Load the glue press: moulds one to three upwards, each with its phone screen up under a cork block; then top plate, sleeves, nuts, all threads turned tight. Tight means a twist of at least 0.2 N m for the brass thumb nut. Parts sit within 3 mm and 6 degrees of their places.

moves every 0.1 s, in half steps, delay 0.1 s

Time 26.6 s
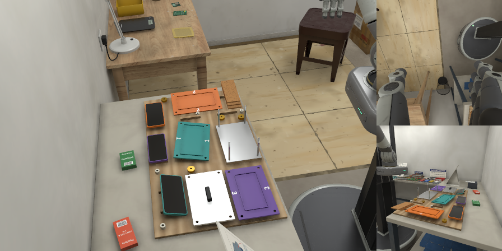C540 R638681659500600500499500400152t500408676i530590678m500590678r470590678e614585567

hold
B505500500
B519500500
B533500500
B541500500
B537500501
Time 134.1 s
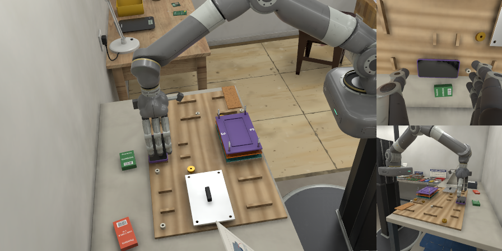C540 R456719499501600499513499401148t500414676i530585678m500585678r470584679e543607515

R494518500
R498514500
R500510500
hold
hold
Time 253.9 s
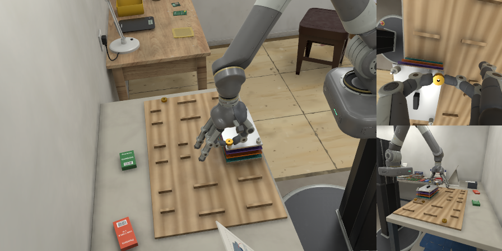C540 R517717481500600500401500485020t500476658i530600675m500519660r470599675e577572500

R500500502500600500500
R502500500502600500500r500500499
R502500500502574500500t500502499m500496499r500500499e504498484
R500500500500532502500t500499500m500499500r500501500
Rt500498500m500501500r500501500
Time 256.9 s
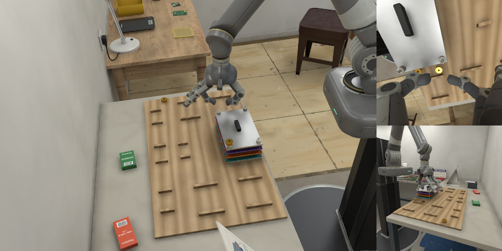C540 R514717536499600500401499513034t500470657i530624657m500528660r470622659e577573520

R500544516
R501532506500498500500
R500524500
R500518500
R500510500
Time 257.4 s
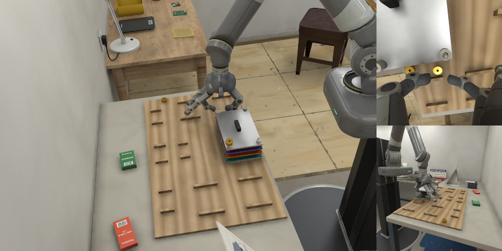C540 R513729540499600500400499508034t500470657i530624657m500528660r470622659e570579525

R500504500
hold
hold
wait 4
R500510500
R502520500
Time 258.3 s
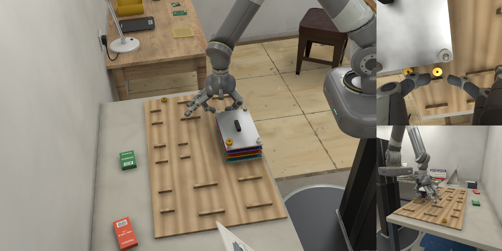C540 R513730540498600500400498508034t500470657i530624657m500528660r470622659e569580525

R502526500
R500526500500500502500
R500522500
R500516500
R500512500
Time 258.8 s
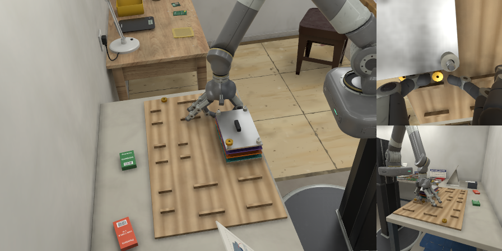C540 R514736540498600500400498508034t500470657i530624657m500528660r470622659e565583526

R500510500t500504500m500496500r500502498
R500506500t500505500m500495500
R500504500
Rt500503500m500495500r500503497
Rm500495500
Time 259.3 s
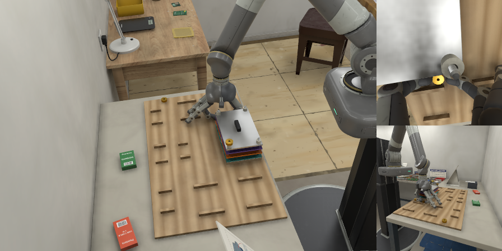C540 R514739540498600500400498508027t500474657i530624657m500524660r470621660e563584527

Rt500503500m500495500
Rm500499500
Rt500499500m500498499
Rt500501499i500495504m500495497r500501499
Rt500503498i500493506m500492496r500497503
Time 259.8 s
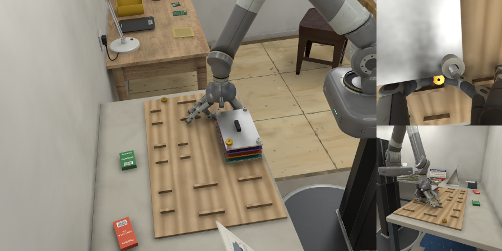C540 R514739540498600500400498508022t500475658i530624657m500520660r470620661e563584526

Ri500492506m500493497r500493505
Rt500505499i500492506m500493498r500493506
Ri500492506r500492506
Ri500492505r500492505
R502492500i500492505m500492496r500492505
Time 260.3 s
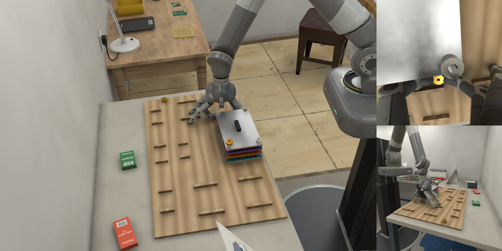C540 R513739540497600500400497508020t500476657i530615665m500519660r470615665e564584526

R502480500i500492505r500493505
R500466498500498498500i500492505r500492505
R499452496500492498500i500492505m500492497r500493504
R498440490500480498500i500492504r500497502
R498436484501468498500i500491504r500497501
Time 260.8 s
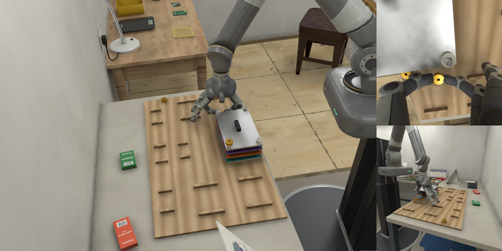C540 R513731540497600500400497505019t500476658i530603672m500519660r470603673e568580525

R497440480501458498500
R496446474500450498500
R496454474500444498500r500496502
R495462472500442498500r500495502
R495468472500442498500
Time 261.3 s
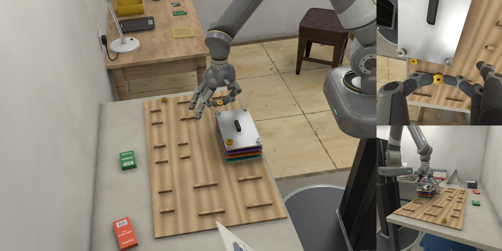C540 R513716534499600500407499463019t500476658i530595676m500518660r470600674e578573523

R495474472500442500500
R496480474500446500500
R498486478501454498500
R497494480501464498500
R496500484500472500500
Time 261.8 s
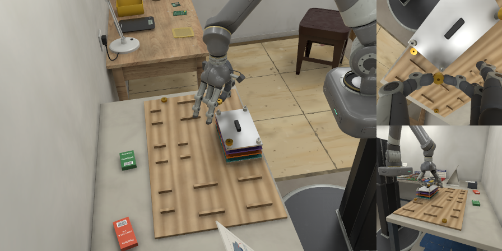C540 R512709526500600500438500421019t500476658i530595676m500518660r470595676e582570523

R498508492500482500500
R501512496500490500500
R499512496
R500510498
hold
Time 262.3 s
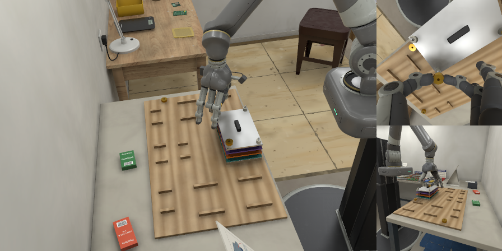C540 R511711524500600500452500412019t500476658i530595676m500518660r470595676e580571524

hold
hold
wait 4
R500502502500498500500
R500504502
R500506502
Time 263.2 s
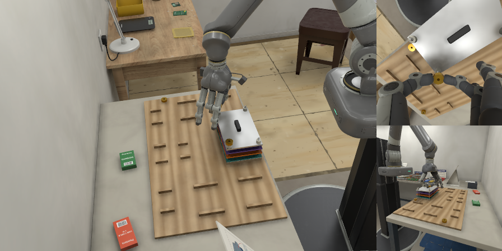C540 R511712524500600500452500412019t500476658i530595676m500518660r470595676e580572524

R500508502
R500508502
R500508502
R500510500
R500510500
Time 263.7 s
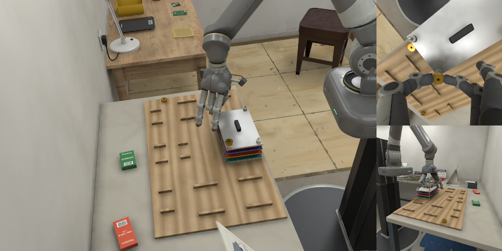C540 R511714525500600500452500412019t500476658i530595676m500518660r470595676e579573524

R500508500
R500506500
hold
R500502500
R500504500
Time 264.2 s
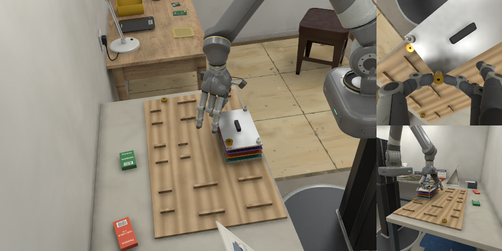C540 R511716524500600500452500412019t500476658i530595676m500518660r470595676e577573525

R500506500
R500500500
hold
hold
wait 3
R500500500500506500500
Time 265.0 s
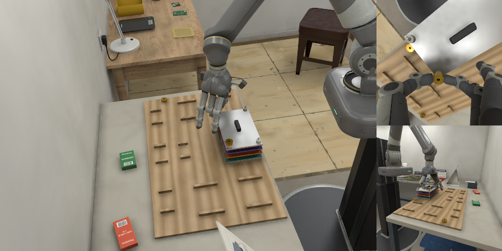C540 R511716524500600500452500412019t500476658i530595676m500518660r470595676e577573525

R500500502500542500500
R500502502500580500500t500505497m500492496r500499500
R499500502500596500500
R500500502500598500500t500505498
R500500502500598500500
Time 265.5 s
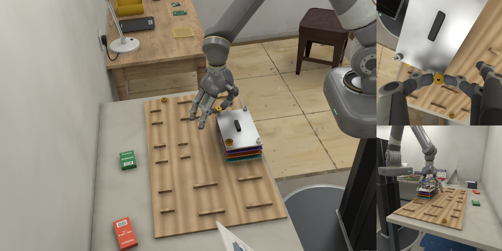C540 R511716525500600500411500455019t500476657i530595676m500518660r470594676e577573521

R500500500500598500500
R500500502500598500500
R500500502500596500500
R500500500500596500500
R502500500500598500500
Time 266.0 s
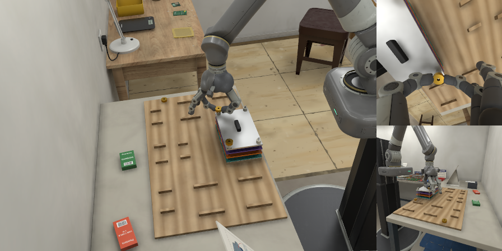C540 R511716525500600500411500546019t500476657i530595676m500518660r470594676e575573513

R502500500500598500500
R502500500500596500500
R502500500500596500500
R502500500500598500500
R502500500500598500500
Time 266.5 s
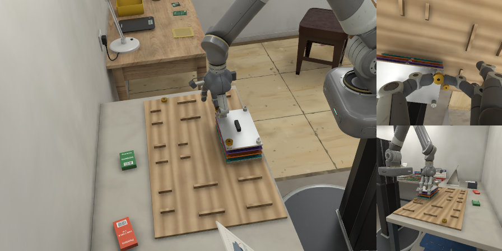C540 R511716525500600500485500599019t500476657i530595676m500519660r470594676e574574505

R502500500500596500500
R502500500500596500500
R502500500502590500500t500504498m500493497
R500500498502556500500t500501499m500498499
R500500498500520500500t500499500m500501500
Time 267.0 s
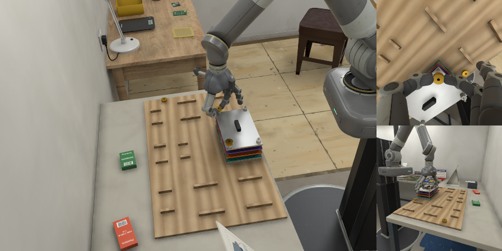C540 R512716525500600500567500574019t500476657i530595676m500519660r470594676e573575496

R500500500t500498500m500502500
Rt500496500m500503500
Rt500495500m500504500
Ri500514493m500505500r500514493
Rt500499501i500520489r500520489
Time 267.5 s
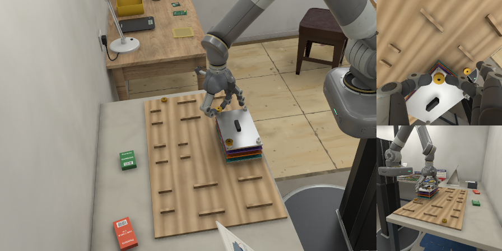C540 R511716525500600500570500572028t500472657i530595676m500523660r470595676e573576495

hold
Rt500501500i500514490r500514490
R500500500500496500500i500511491r500511492
R500500500500466500500i500509493r500509493
R500500500500428500500r500506495
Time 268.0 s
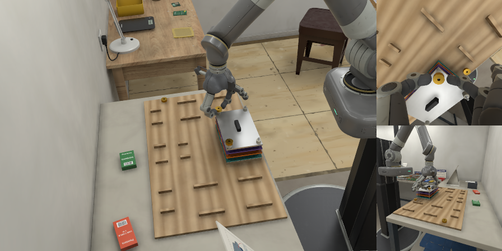C540 R512716525500600500566500575031t500472657i530620660m500526660r470620661e573576495

R499500502500410500500i500503498
R499502502500404500500
R500500500500404500500r500501499
R500500498500404500500
R500500500500404500500
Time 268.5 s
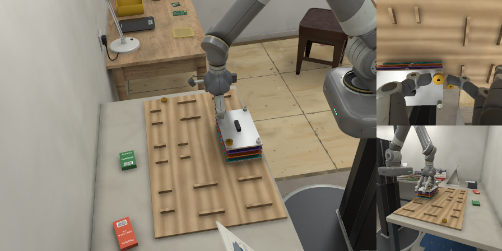C540 R511716525500600500484500599031t500472657i530624657m500526660r470624657e574574503

R498500500498406500500
R500500500498406500500
R500500500500406500500
R500500498500406500500
R500500498500404500500
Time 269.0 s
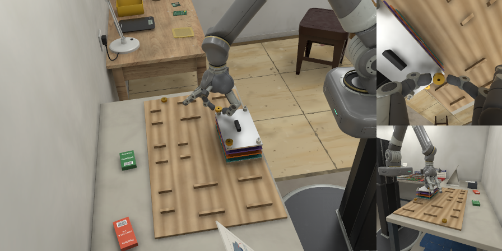C540 R511717525500600500412500547031t500472657i530624657m500526660r470624657e575573511

R500502500500404500500
R500502500500406500500
R500500500500406500500
R502500500500406500500
R502500500500406498500
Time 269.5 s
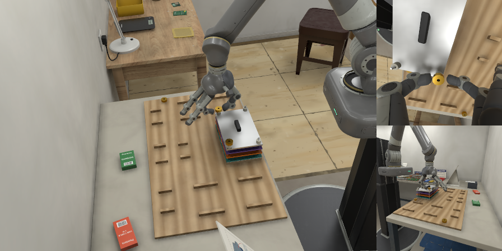C540 R511717525500600500410500457031t500472657i530624657m500526660r470624657e576573519

R500500500500408498500t500502501m500497500
R500502500500438500500t500505501m500495500
Rt500505500m500495500
R500500500500498500500t500504500m500495500
Rt500499500m500495500
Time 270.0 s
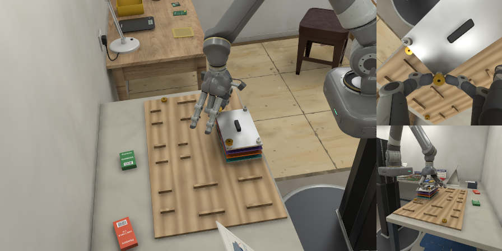C540 R511717525500600500445500416023t500475658i530624657m500522660r470624657e577574524

R500500500500502500500m500499500
R500500500500504500500t500501498i500499501m500497498r500499502
R500500500500534500500t500504498i500494505m500494497r500496504
R500500500500574500500t500505497i500493506m500492495r500493506
R500500500500592500500t500504498i500492506m500492496r500493506
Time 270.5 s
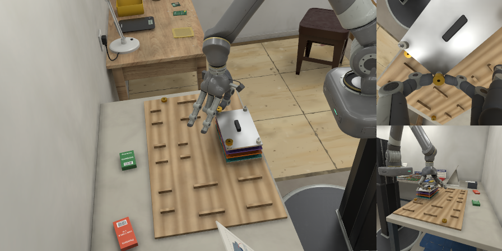C540 R511717525500600500430500428020t500476657i530621660m500519660r470622659e576574523

R500500502500594500500t500505498i500492506m500491496r500492506
R500498502500596500500i500492506r500492506
R500498502500596500500i500492505r500492506
R500498502500596500500i500492505r500492505
R500498502500596500500i500492505r500492505
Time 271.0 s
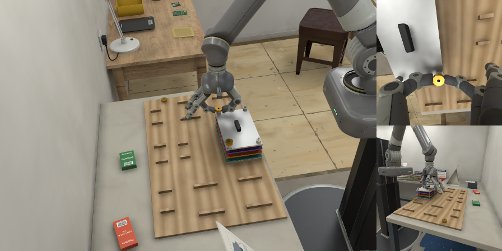C540 R511717525500600500401500512019t500476657i530609669m500519659r470611668e575573516

R500500502500594500500i500492505r500492505
R500500502500594500500i500492504r500492504
R502498501500596500500
R502500501500596500500
R502500500502594500500i500496501r500496502
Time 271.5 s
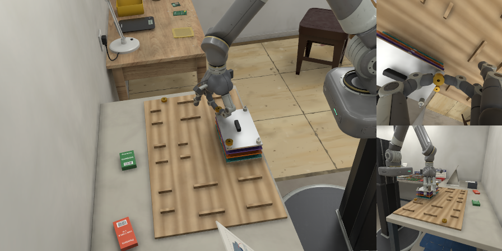C540 R511717525500600500451500587019t500476657i530598675m500519660r470599675e574574508

R502498500502594500500
R502500500500594500500
R502500500500596500500
R502498500500596500500
R502500500500592500500t500504498m500493497r500499500
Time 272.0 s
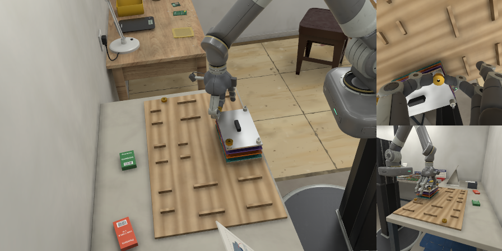C540 R511717525500600500540500592019t500476657i530594676m500519660r470595676e573575499

R500500500500562500500t500502499m500497499
Rt500499500m500501500r500501500
Rt500498500m500502500r500501500
R500500500502500500500t500497500m500503500
Rt500496500m500504500
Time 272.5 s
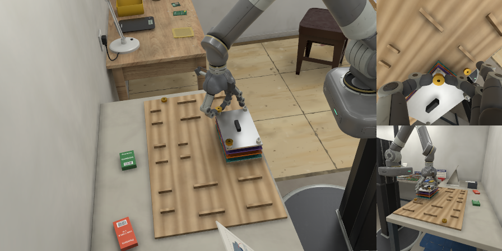C540 R511717525500600500570500571023t500475658i530594676m500521660r470596676e572576494

Rt500496500i500512494m500505500r500512494
Rt500498500i500517491r500517490
Ri500521488r500516490
Ri500514491r500513491
Ri500512491r500513490
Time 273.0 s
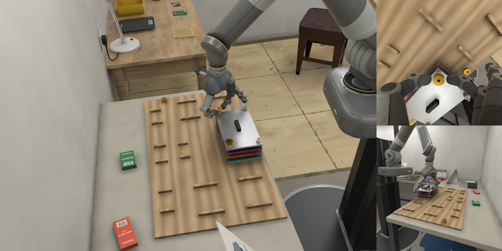C540 R511717525501600500570499571031t500471657i530613666m500526660r470612667e572576494

R500500500498476500500i500509493r500510492
R500500500498432500500
R500498502500404500500r500503497
R500498502500396502500i500501499
R498500500500396500500
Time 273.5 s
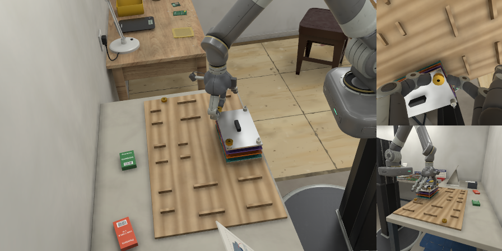C540 R511717525500600500523500597032t500471657i530624657m500526660r470624658e573575499

R498500500500396500500
R498500500500396500500
R500500500500396500500
R500498498500396500500
R500500498500396498500
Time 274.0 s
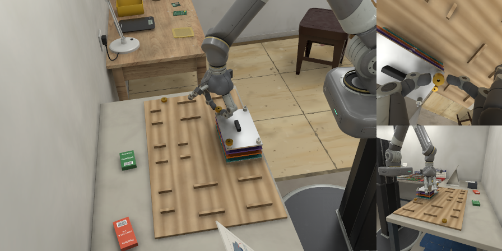C540 R511717525500600501430499571032t500471657i530625657m500526660r470624657e574574508

R500500500500396498500
R500500500498396500500
R500500500498396500500
R502500500500396500500
R500500498500396500500
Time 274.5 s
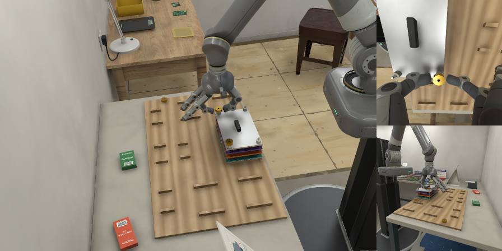C540 R511717525500600500402500478032t500471657i530625657m500526660r470624657e575573517

R500500498500396500500
R500500500500420500500t500505501m500495500
R502500500500464500500
Rt500505500m500495500
Rt500504500m500495500
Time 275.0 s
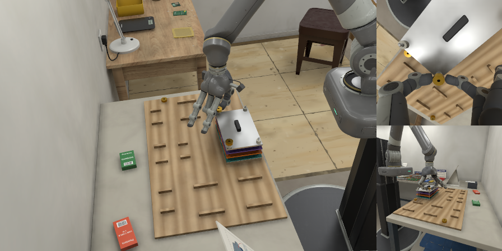C540 R511717525500600500438500422024t500475658i530625657m500522660r470624657e576574523

Rt500498500m500495500
Rt500499499m500499499
R500500500500526500500t500501498i500497503m500496497r500497503
R500500502500568500500t500505497i500493506m500494496r500493506
R500500502500596500500i500493506m500492497r500493506
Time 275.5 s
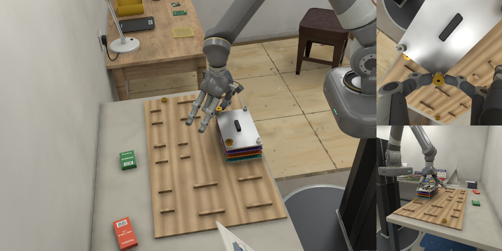C540 R511717525500600500426500433021t500475657i530624658m500519660r470623658e576574522

R499500502500604500500t500505499i500492506m500492497r500492506
R499498502500604500500t500505499i500492506r500492506
R500498502500604500500i500492506m500492497r500492506
R500500502500604500500i500492505r500492505
R500500502500604500500t500505498i500492505r500492505
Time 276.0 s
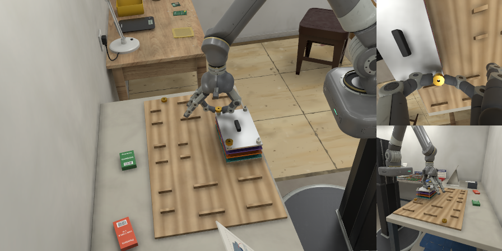C540 R511717525500600500403500526019t500476658i530611668m500519660r470611668e575573514

R502500501500604500500i500492505r500492505
R502500501500604500500i500492505r500492505e498500478
R502500501500604500500
R502500501500604500500
R502500500500604500500
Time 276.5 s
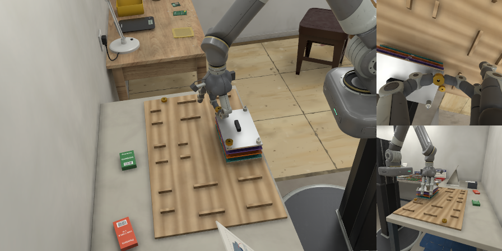C540 R511717525500600500471500596019t500476658i530600675m500519660r470600675e574574507

R502500500500604500500
R502500500500604500500
R502500500500602500500
R502500500500580500500t500503499m500496498
R502500500502538500500t500499500m500499500
